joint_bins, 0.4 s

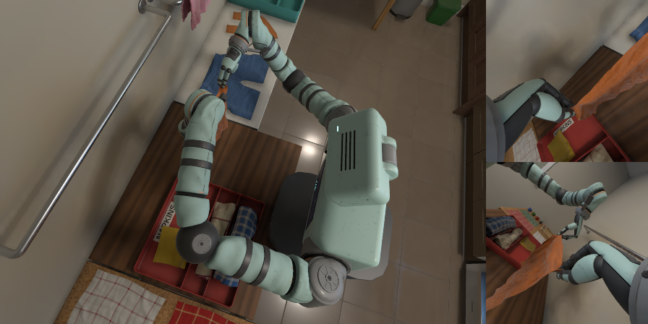R joints 49 50 13 97 145 -114 -2, 497 -255 296, 18 44 -88, 13 87 47, 0, tips 13 34 105, 17 40 105, 5 37 105. L joints 115 31 -66 82 128 -121 116, 498 -42 297, -31 0 -95, -95 0 31, 0, tips 11 -37 104, 19 -39 104, 2 -39 106. Torso joints 202. Base. Camera 315 278 1024, 4 -38 -92, -95 -31 8

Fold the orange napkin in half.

137 124 121 110 124 124 120 0 128 128 128 128 128 128 128 128 128 124 120 130 109 118 130 113 1 128 128 128 128 128 128 128 128 128 128 128 128 128
